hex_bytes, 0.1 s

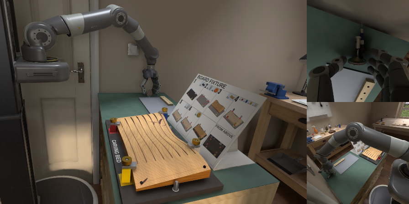R 3 369 1357, 2 100 1, 84 -3 55, 64, tips 0 -45 176, 30 42 178, 0 43 178, -30 43 178. Base. Camera 407, 3 32 95, 100 -9 0

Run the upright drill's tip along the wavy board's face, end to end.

8018028058008008009B780080C80D8007D78008007D68008007D6800800800800
